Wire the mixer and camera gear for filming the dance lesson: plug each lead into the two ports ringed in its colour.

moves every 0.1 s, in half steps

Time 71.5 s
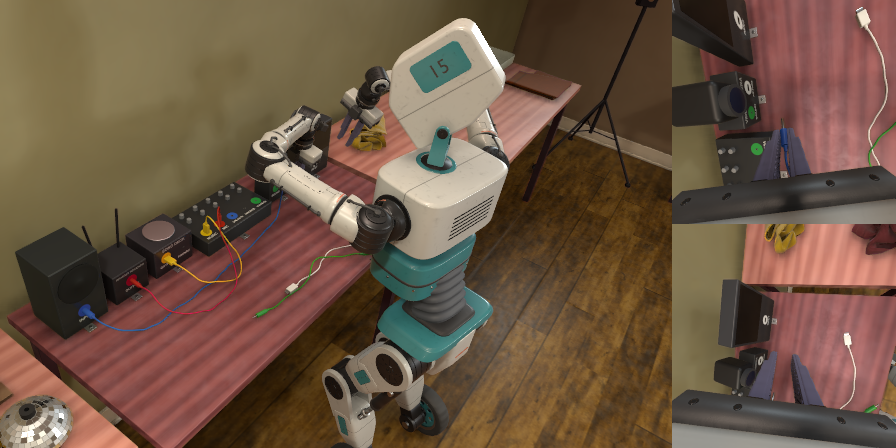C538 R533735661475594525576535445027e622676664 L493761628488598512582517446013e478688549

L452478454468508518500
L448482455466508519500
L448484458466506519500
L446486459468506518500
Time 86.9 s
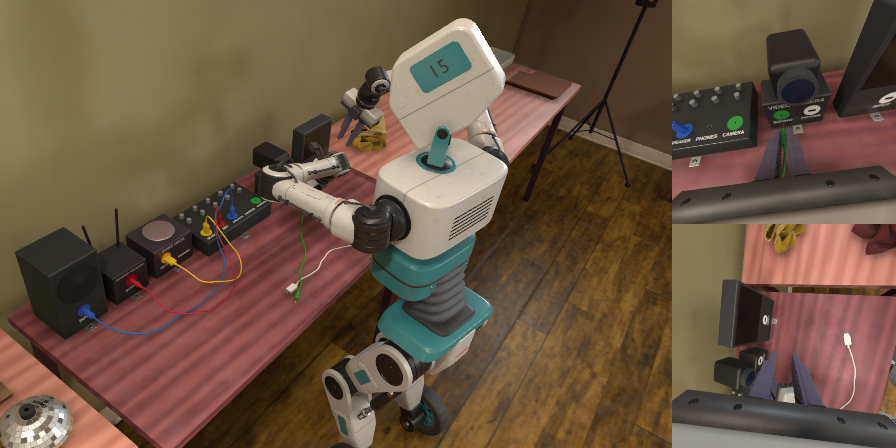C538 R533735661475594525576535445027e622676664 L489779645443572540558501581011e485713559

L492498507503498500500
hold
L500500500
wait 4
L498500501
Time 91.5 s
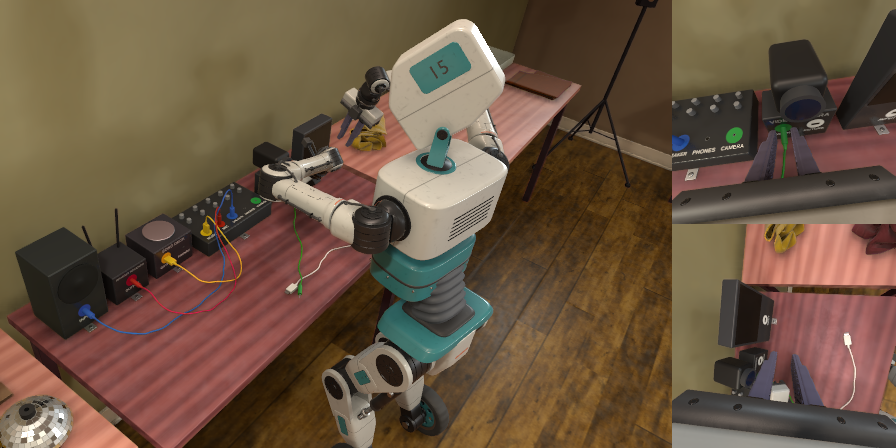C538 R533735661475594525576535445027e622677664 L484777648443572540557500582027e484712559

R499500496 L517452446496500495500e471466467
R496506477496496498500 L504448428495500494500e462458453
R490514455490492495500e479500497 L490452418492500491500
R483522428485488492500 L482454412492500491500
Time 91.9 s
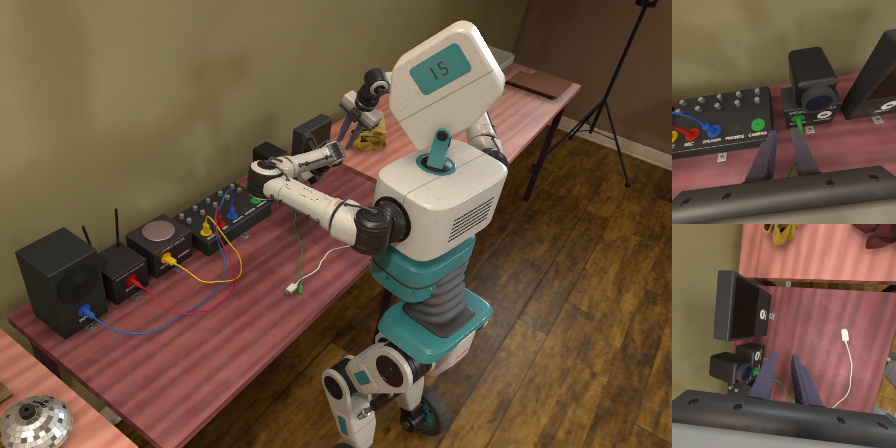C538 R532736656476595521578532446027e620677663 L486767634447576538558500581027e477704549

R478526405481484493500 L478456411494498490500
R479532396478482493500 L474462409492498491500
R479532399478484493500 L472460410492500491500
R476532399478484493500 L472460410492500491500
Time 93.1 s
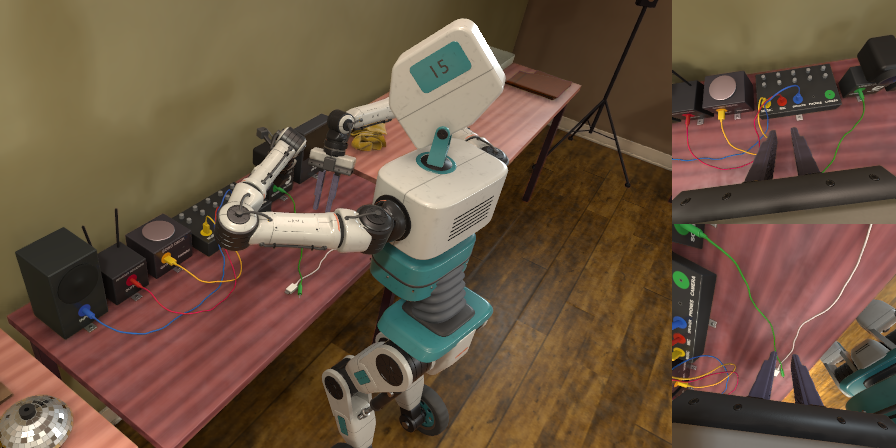C538 R518757590490593465597501474027e587694655 L467741575464590526558499582027e469695487

R477538401476484503500 L469468416492500491500
R477538401476484503500 L474474430493500492500
R479538402476484503500 L481482450496498495500
R479542402474486504500 L489490475
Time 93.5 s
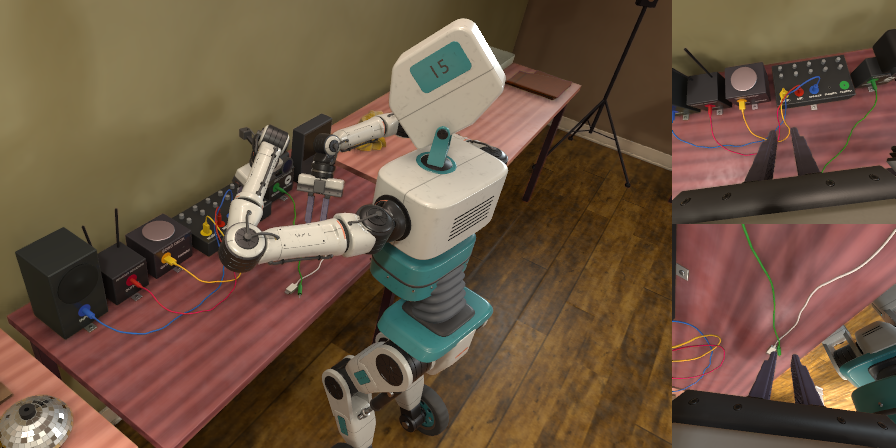C538 R513766568495585448599498487027e577706647 L462735560469593522558499582027e474697474

R478544405474486504500
R481548411476486505500
R483552419477488504500
R487546445484492503500
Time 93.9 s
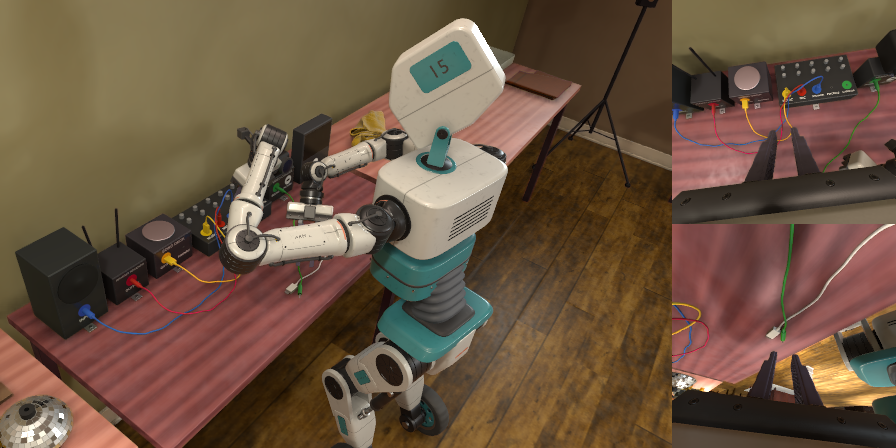C538 R508776548499574433600499498027e570722636 L461735559469593522557500582027e474697474

R492532470490496504500
R496516490
R499506498
hold
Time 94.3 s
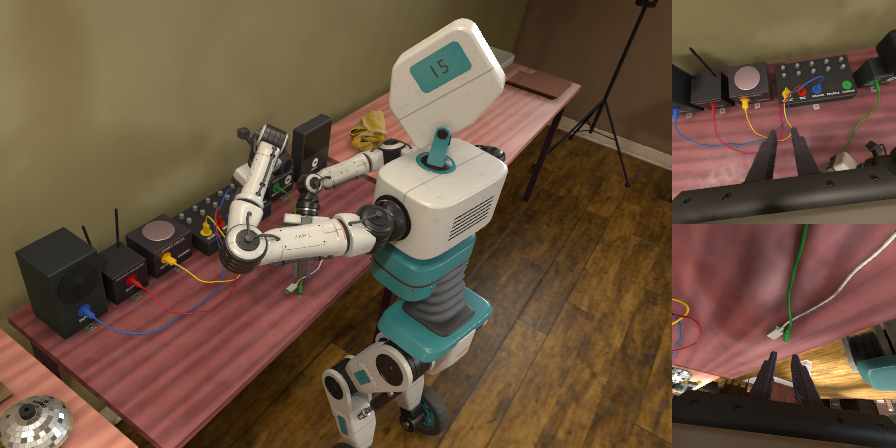C538 R507781544500571429600500500027e570727633 L461735559469593522557500582027e474697474

R500500500500500500500
R501500502
hold
R500500500
hold
R500502497500500500493
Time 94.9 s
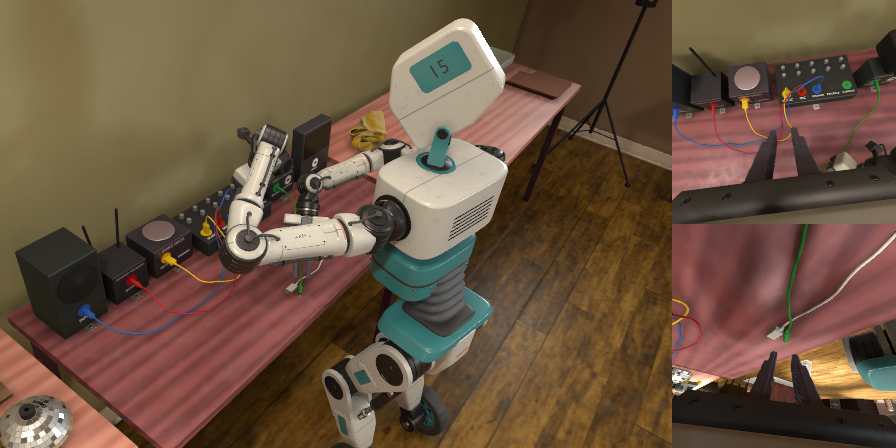C538 R507781544500571429600500500027e570727633 L461735559469593522557500582027e474697474

R501514486
R502528472500498500500
R501534473
R500534482
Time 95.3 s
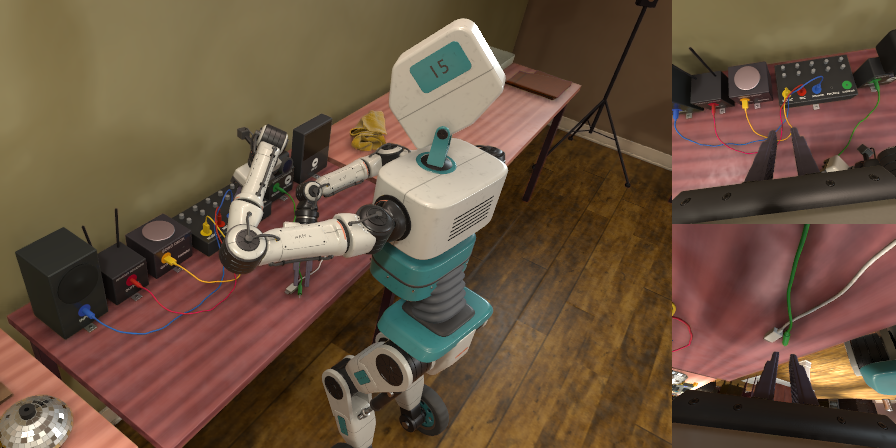C538 R507786539501571429600500501020e568730630 L461735559469593522557500582027e474697474

R501528492 L500500500
R500520497
R501514502500498500500
R500510506
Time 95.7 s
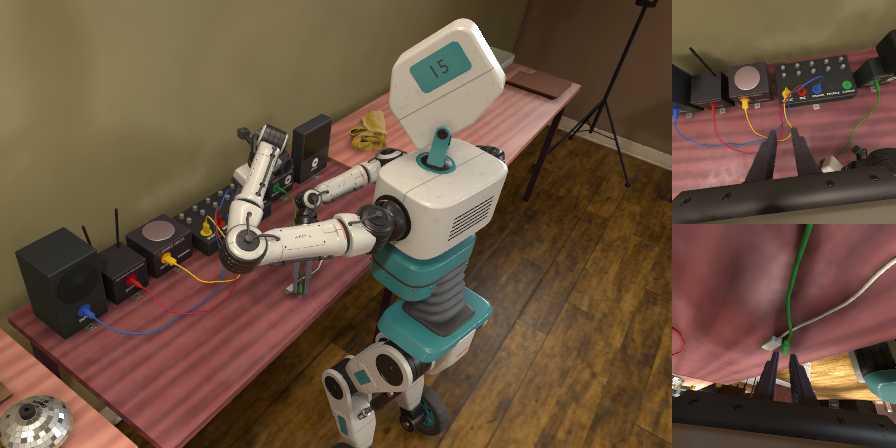C538 R508791538501571429600500501020e568732628 L461735559469593522557500582027e474697474

R499506511
R500504516
R499504517
R499502517
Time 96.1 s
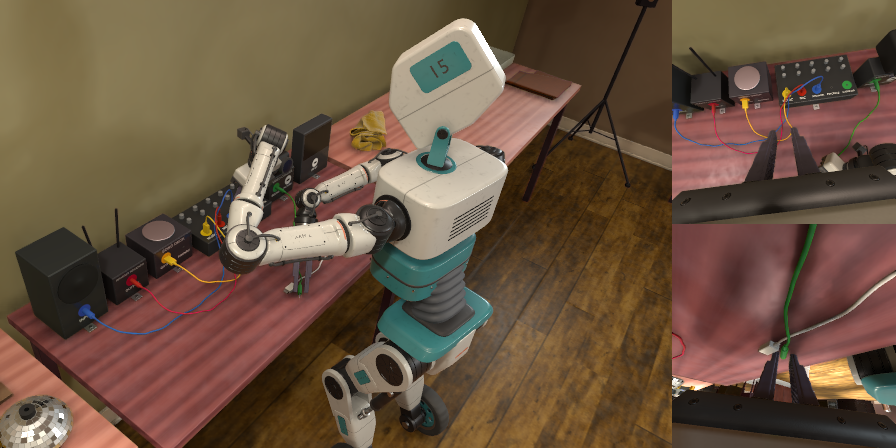C538 R508792541501570429600500502020e569733629 L461735559469593522557500582027e474697474

R499502517
R499502514
hold
hold
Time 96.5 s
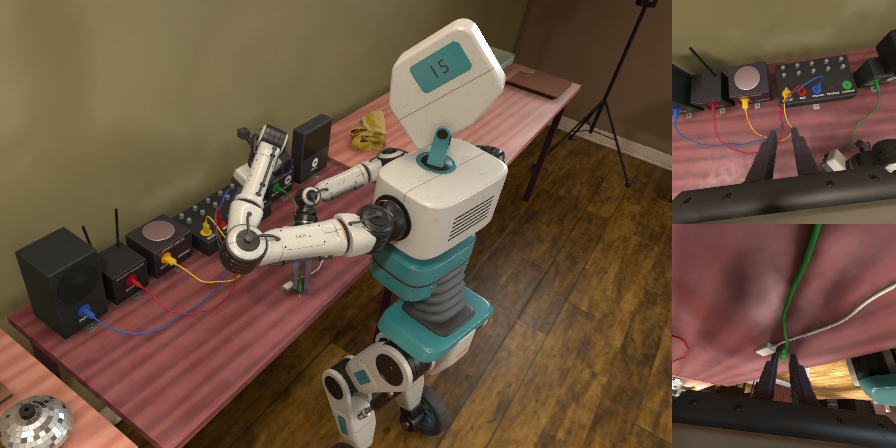C538 R507792544501570429600500501020e570733630 L461735559469593522557500582027e474697474

R501502502
hold
hold
hold
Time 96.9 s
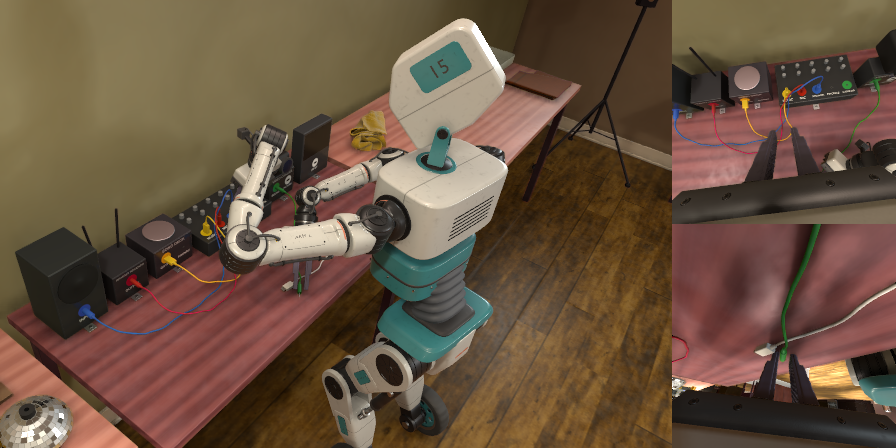C538 R507792544501570429600500501020e570733631 L461735559469593522557500582027e474697474

R498500504
R497500505500500500481
hold
hold
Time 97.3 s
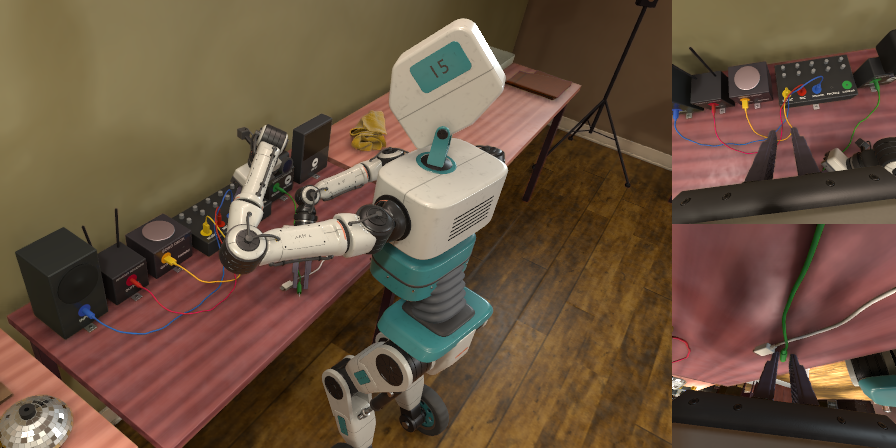C538 R507792545501570429600500502016e570733631 L461735559469593522557500582027e474697474

hold
R500500500
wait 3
R498484501501500502500
R497468505505500503500
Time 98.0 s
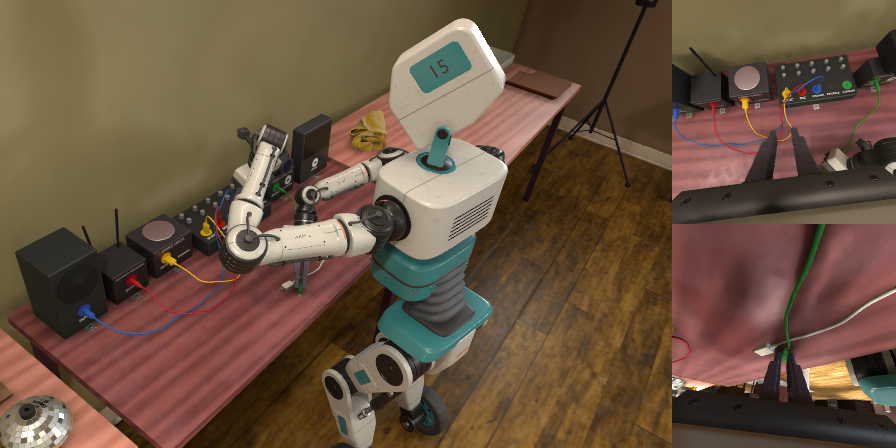C538 R507791545500571429600501501011e570732631 L461735559469593522557500582027e474697474

R492454518512496511500
R485448532517492517500
R478454545521490521500e496436522
R473464555525490523500e494436518
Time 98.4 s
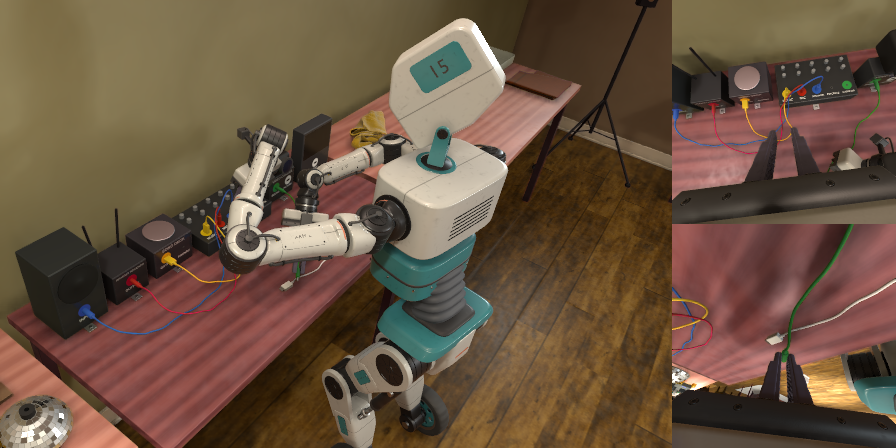C538 R504781551495579438599512507011e569721635 L461735559469593522557500582027e474697474

R472472559527490522500
R473474560527488522500
R471476562527488522500
R470480563527488522500
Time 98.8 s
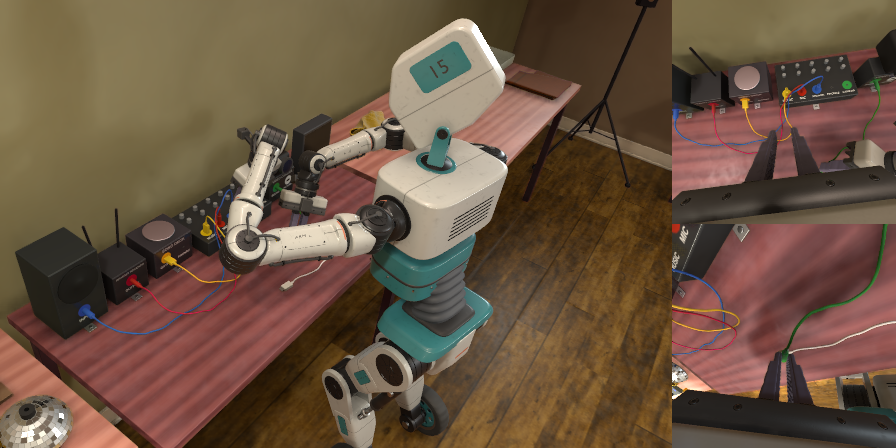C538 R498775565485588455595526519011e569710638 L461735559469593522557500582027e474697474

R470482563528488520500
R470482563530488519500
R470482563530488519500
R470484563530488519500
